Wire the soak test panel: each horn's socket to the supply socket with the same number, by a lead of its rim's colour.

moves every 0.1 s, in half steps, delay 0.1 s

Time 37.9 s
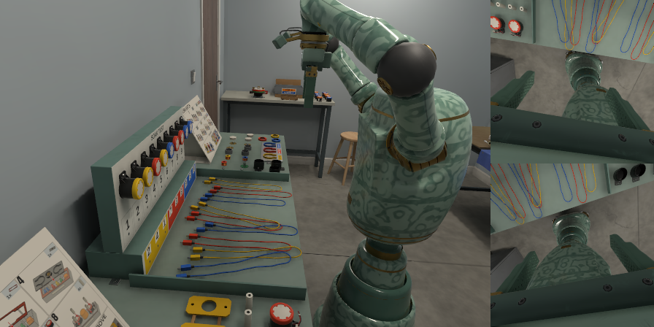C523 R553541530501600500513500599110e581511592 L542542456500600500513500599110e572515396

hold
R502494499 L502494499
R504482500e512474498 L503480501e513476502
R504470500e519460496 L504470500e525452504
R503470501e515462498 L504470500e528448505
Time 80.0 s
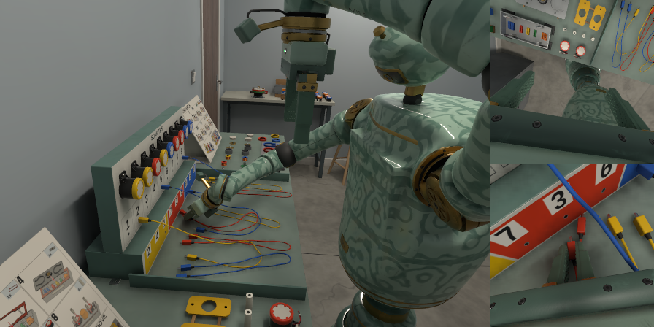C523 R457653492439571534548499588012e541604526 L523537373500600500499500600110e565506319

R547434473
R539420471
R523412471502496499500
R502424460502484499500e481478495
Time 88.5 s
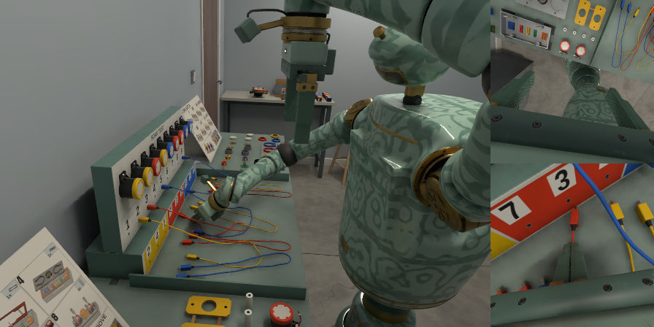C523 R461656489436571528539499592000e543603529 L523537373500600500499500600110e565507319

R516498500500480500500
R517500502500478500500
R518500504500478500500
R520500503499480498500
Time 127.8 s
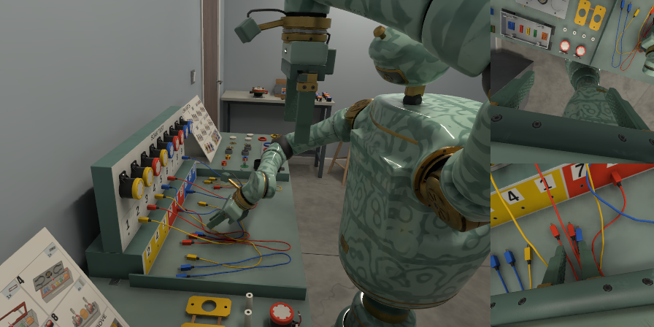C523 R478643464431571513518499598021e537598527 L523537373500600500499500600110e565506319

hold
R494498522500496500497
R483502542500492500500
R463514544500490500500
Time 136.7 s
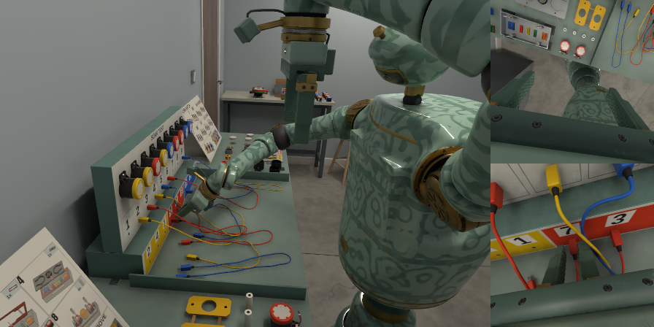C523 R453644480429570505506499600021e536589533 L523537373500600500499500600110e565506319

R585462468500508500500e511498515
R591488458499512498500
R590512449501516497500
R583522448501516497500
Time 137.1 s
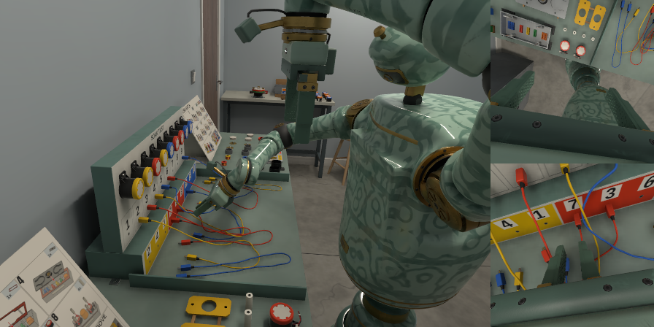C523 R471640473430571510514499599021e538592533 L523537373500600500499500600110e565506319

R569522456499514498500
R550516467499510498500
R529508481
Re496502493
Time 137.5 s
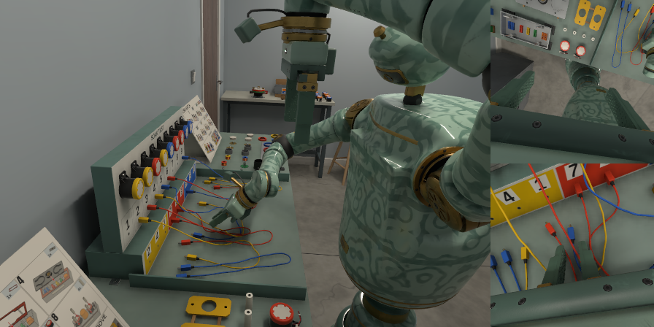C523 R482643465431571515521499598021e538599528 L523537373500600500499500600110e565506319

hold
hold
R481500520500504500500
R462500538
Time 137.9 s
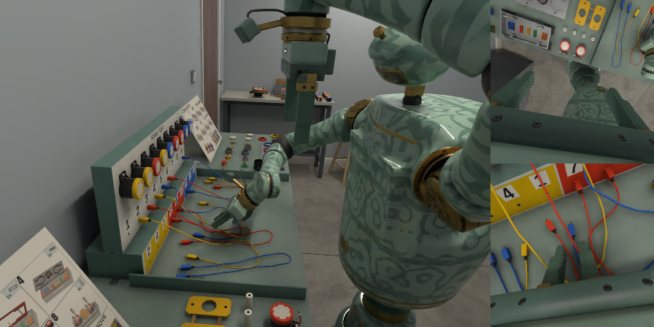C523 R480643467432571516522499598021e538598528 L523537372500600500499500600110e565507319

R451508547500504500500
R451518544500504500500
R463528528
R477532508e496500493
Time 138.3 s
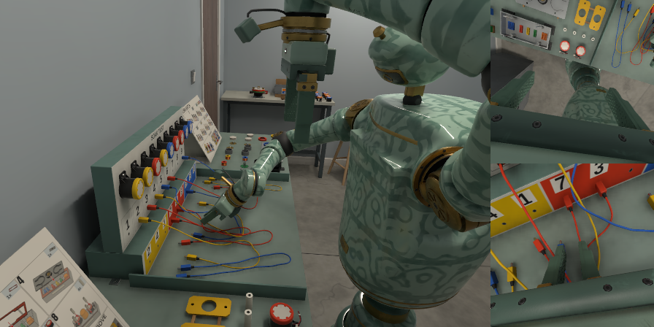C523 R471647475432571518524499597021e538596530 L523537373500600500499500600110e565506319

R487526489
R489514476
R492508470
R491504468
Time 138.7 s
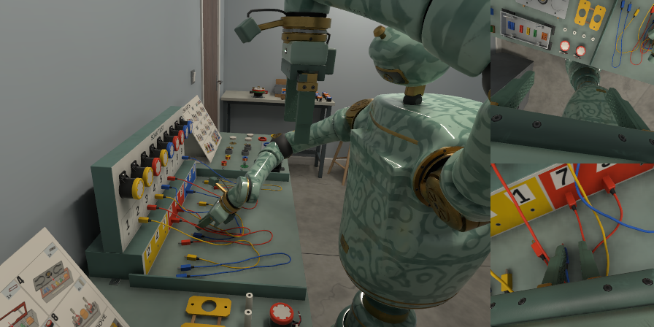C523 R468651471432571518524499597021e536597526 L523537373500600500499500600110e565506319

R495510480
R500518491
R502524499
R500522500
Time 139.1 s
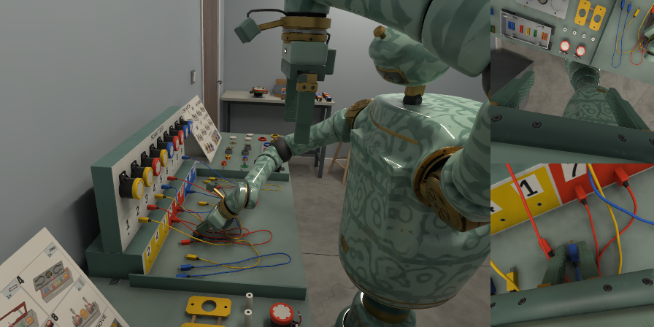C523 R467655468432571518524499597021e536599523 L523537373500600500499500600110e565506319

R500514500
hold
hold
R503498501500500500479
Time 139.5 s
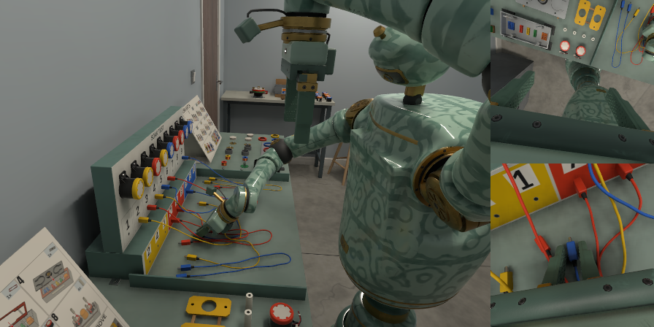C523 R467657468432571517524499597021e536600522 L523537373500600500499500600110e565506319

hold
hold
hold
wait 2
R499476503
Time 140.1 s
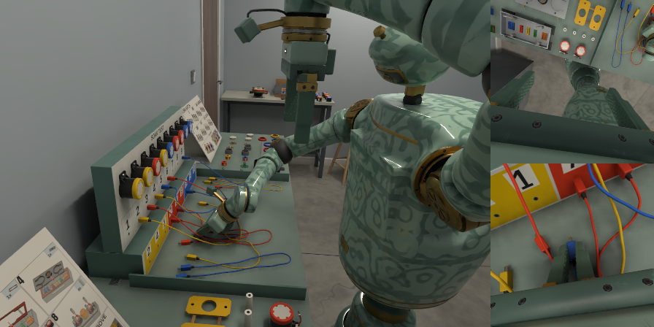C523 R467657468432571518524499597012e536600523 L523537373500600500499500600110e565506319

R499454507500498500500e493476516
R495436528500490500500
R496430553502482499500
R502426572500480500500
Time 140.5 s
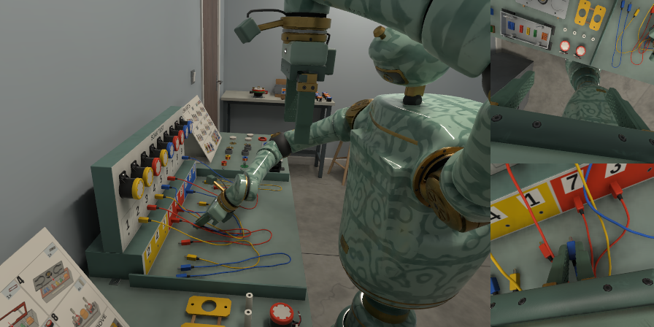C523 R466645474431571513518499598012e537593531 L523537372500600501499499600110e565506319

R511430581500484500500
R514438589500488500500e554440582
R510452595500490500500
R504466601500494500500
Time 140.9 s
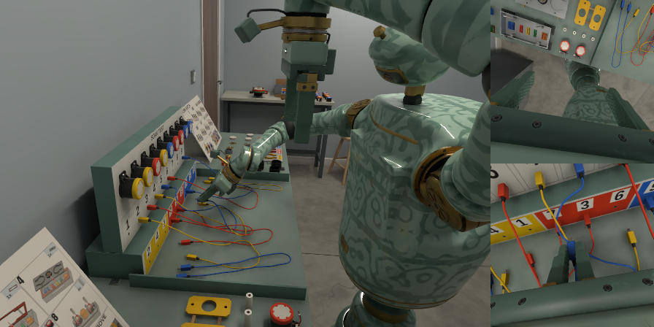C523 R468632492430572506508499600012e548581548 L523537373500600501499499600110e565506319

R501478607500496500500
R497490608
R494496611
R492498611
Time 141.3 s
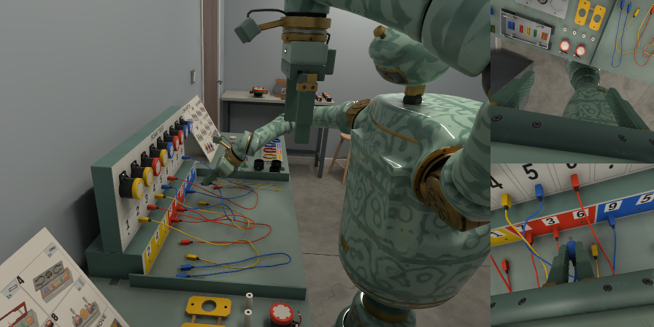C523 R468630515430572505506499600012e561575558 L523537373500600500499500600110e565506319

R492498611
R492498611
R493498610
R493500610
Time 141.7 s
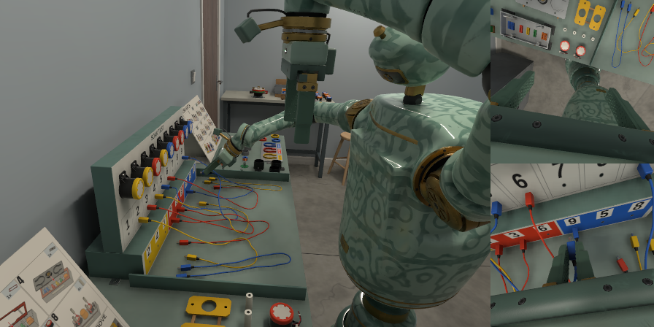C523 R466630538431572505506499600012e569571562 L523537373500600500499500600110e565506319

R491506609
R483528595e495498498
R473552578
R464570539
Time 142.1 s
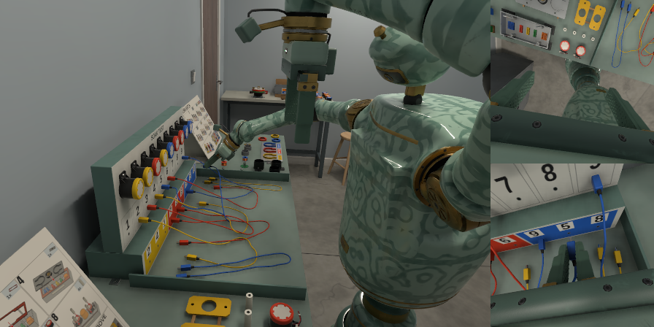C523 R461637559431572504506500600012e568570562 L523537373500600500499500600110e565506319

R465578499503500501500
R473550465
R487514452
R496496465
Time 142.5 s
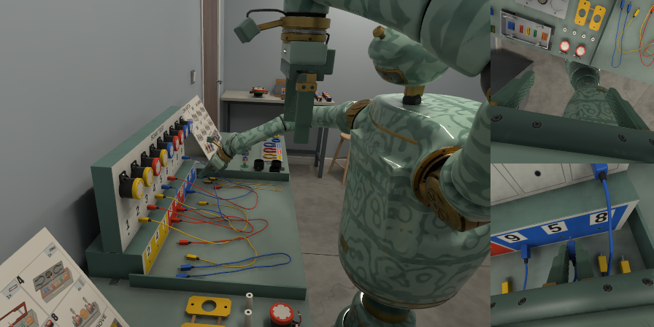C523 R457645553430571505506499600012e562576558 L523537373500600500499500600110e565506319

R500498484
hold
hold
hold
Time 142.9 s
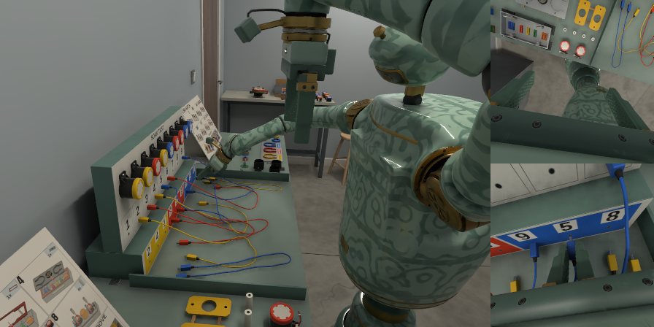C523 R456645552430571505506498600012e561577558 L523537373500600500499500600110e565506319

hold
R501498497
R501500497
hold
hold
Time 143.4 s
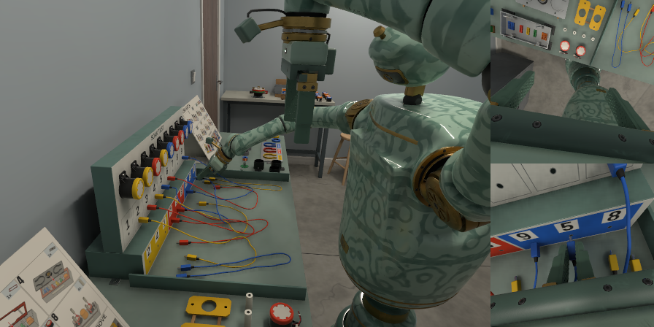C523 R456645552430571505506499600012e561577558 L523537373500600500499500600110e565506319

R502498499
hold
R500506500
R496520500497500499500
R493528499
R494528501
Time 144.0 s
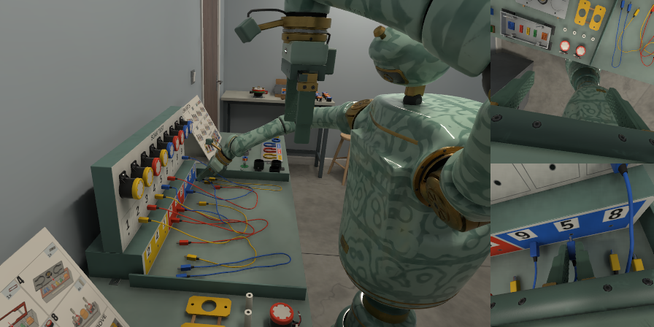C523 R456648552430572504506500600012e560578557 L523537373500600500499500600110e565506319

R493520499
R492510502
R489504501
R487500501
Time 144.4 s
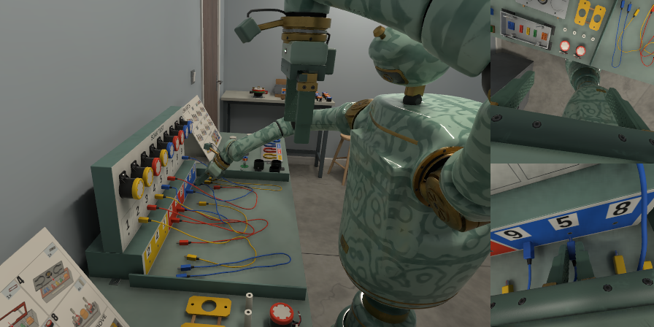C523 R454652552431572504506500600012e557580555 L523537373500600500499500600110e565506319

R484498500
R482498501
R478498501
R473498501
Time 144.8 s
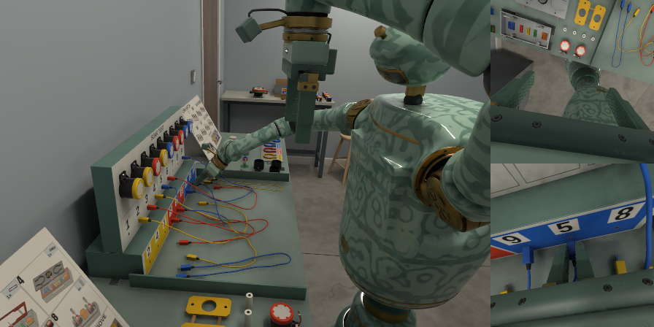C523 R452652552431572504506500600012e555581553 L524537372500600500499500600110e565506319

R476500502
hold
R489500501
R500500500
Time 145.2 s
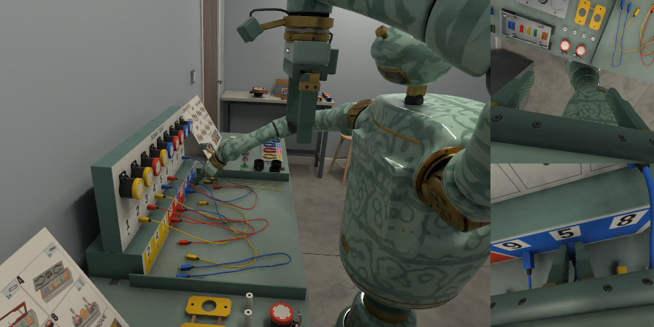C523 R451652552431573504506500600012e554581552 L524537372500600500499500600110e565506319

R504500500
hold
hold
R502500499500500500510
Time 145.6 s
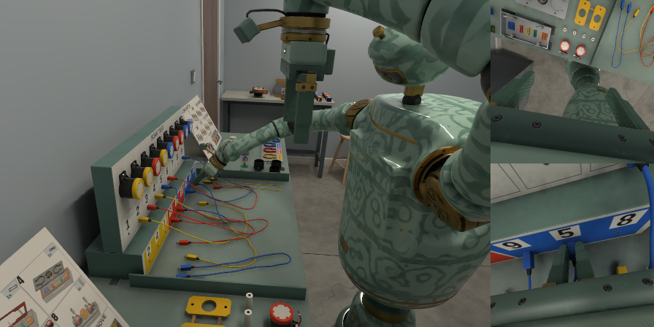C523 R451652552431572504506500600012e555581553 L523537373500600500499500600110e565506319

R502500499500500500509
hold
hold
R504496500
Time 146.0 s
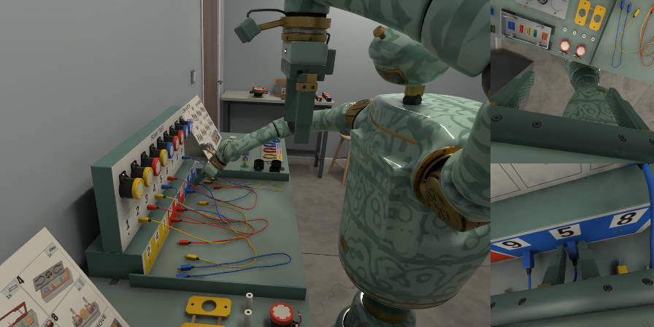C523 R451652552431572504506500600021e555581553 L523537373500600500499500600110e565506319

R515480498
R530462497
R547442489
R559436478500498500500
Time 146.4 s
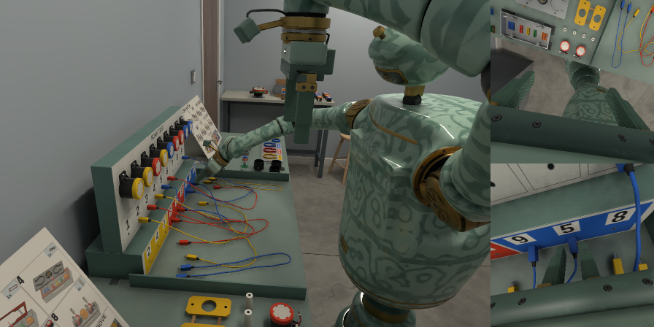C523 R457645551431572505506499600021e561577558 L523537373500600500499500600110e565506319

R563442457500494500500
R561458438500490500500
R554480421500488500500
R551500411500488500500
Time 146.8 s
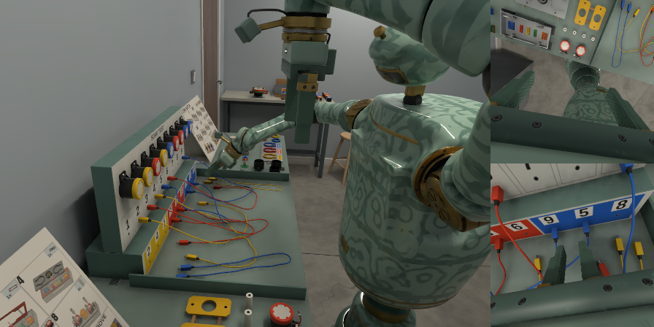C523 R469636540430572501501499600021e572571563 L523537373500600500499500600110e565506319

R546518412499490498500
R542530421497494499500e496508498
R532536438498496501500
R520530459
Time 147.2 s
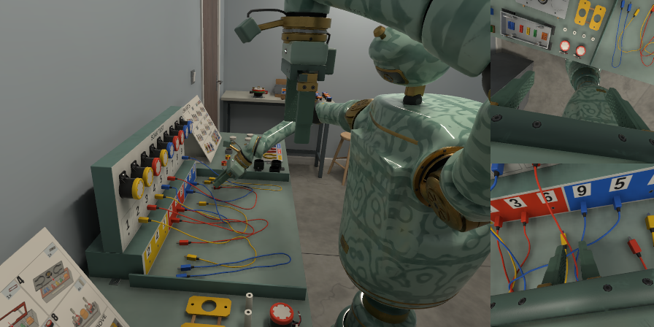C523 R477641524430571497496500600021e572573563 L523537373500600500499500600110e565506319

R513520479
hold
hold
hold
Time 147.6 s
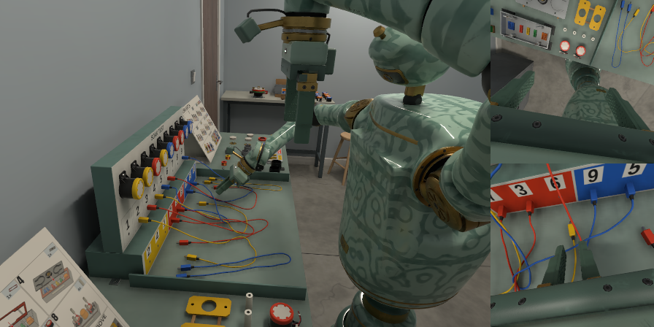C523 R479644521430571497495500600021e571574562 L523537373500600500499500600110e565506319

hold
hold
R499500503
hold
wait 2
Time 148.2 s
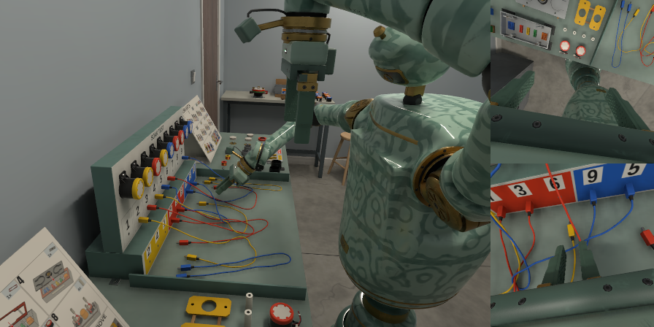C523 R479644521430571497495500600021e571574562 L523537373500600500499500600110e565506319

R482500489
R463502480502502499500
R446512471
R445524472
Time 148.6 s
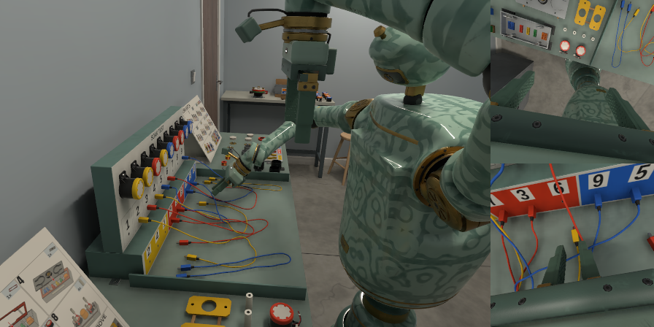C523 R472645518430572498496499600021e565578559 L523537373500600500499500600110e565506319

R460532482
R478534494
R491530508
R492522514
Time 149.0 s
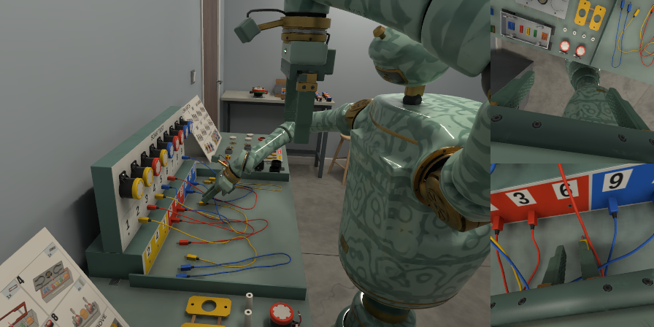C523 R466652516430572498496499600021e559583555 L523537373500600500499500600110e565506319

R490510522
R490506527
R495512519
R499522507
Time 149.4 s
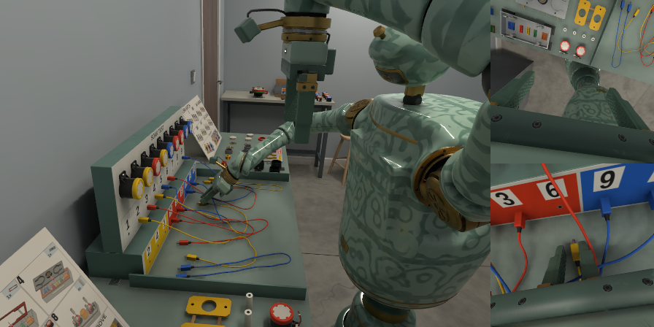C523 R464654520430572498496499600021e559583555 L523537373500600500499500600110e565506319

R500518500
hold
hold
R502500499500500500479
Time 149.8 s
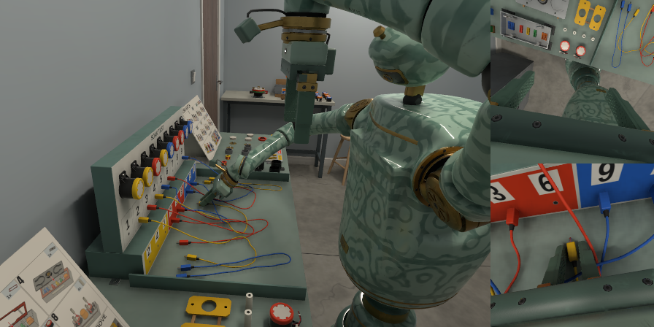C523 R464657520430572498496499600021e559585554 L523537373500600500499500600110e565506319

hold
hold
hold
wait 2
R500478500
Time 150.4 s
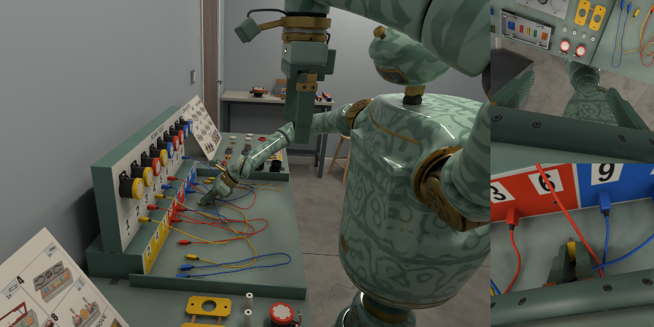C523 R464657520430572498496499600012e559585554 L523537373500600500499500600110e565506319

R497454495500502500500
R486432476500506500500e488472502
R479424455500508500500
R483426434500508500500
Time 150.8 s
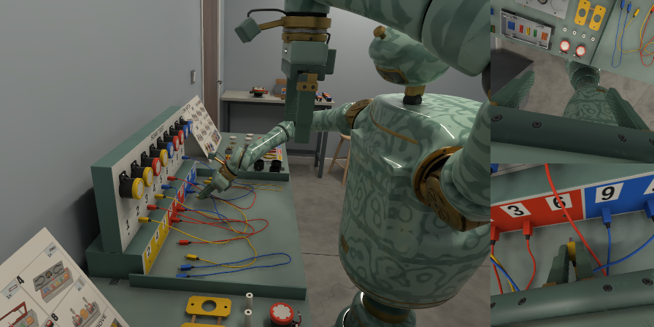C523 R462645516430572500499499600012e556580554 L523537373500600500499500600110e565506319

R493432419500508500500
R501442409500508500500
R505450403500506500500
R502466398e443508452
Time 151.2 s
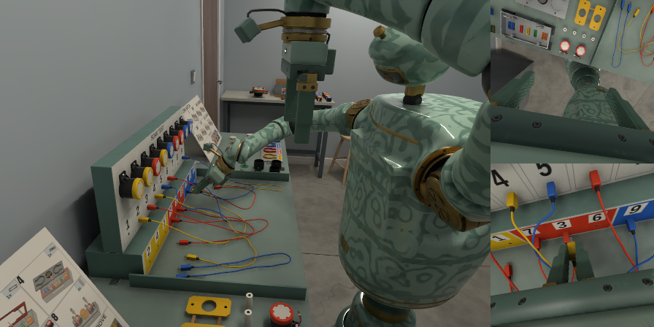C523 R461632497430572504505499600012e548581548 L523537373500600500499500600110e565506319

R497478394500502500500e439510441
R493492391e438516432
R491498390
R487508392
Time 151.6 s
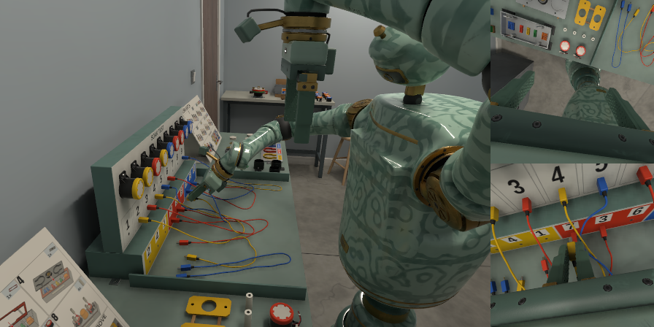C523 R460630475430572505506499600012e535584535 L523537373500600500499500600110e565506319

R481516398
R474546423
R468570447e480528436
R467570454
